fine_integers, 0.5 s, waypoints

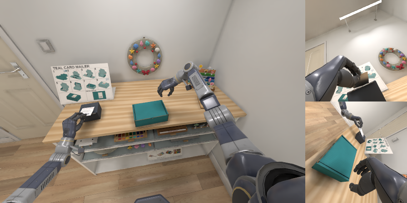R 678 -188 967, 24 3 -97, 5 100 4, 36, tips 15 21 124, 21 72 125, 4 72 125, -12 73 122, -27 75 109. L 598 339 927, 93 -30 -22, -24 -3 -97, 0, tips 15 -42 124, 24 -52 125, 6 -53 125, -10 -40 62, -21 -39 56. Base. Camera 117 -12 1428, 73 -11 -67, -15 -99 0
67806,-18821,96665,790,28949,513,3588,1501,2130,12443,2084,7239,12519,432,7197,12525,-1216,7301,12190,-2736,7500,10941,59810,33911,92672,-12739,15766,-13546,0,1458,-4197,12352,2366,-5217,12526,621,-5322,12473,-961,-4000,6199,-2071,-3929,5647,0,0,0

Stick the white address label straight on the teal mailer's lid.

67898,-18851,96609,793,28951,512,3596,1514,2082,12441,2081,7246,12517,431,7191,12528,-1218,7285,12188,-2729,7484,10941,58519,25114,95684,-12384,15699,-13720,40,1656,-5681,11763,2141,-4435,12242,558,-4617,12124,-961,-4001,5899,-2100,-4037,5304,0,0,0
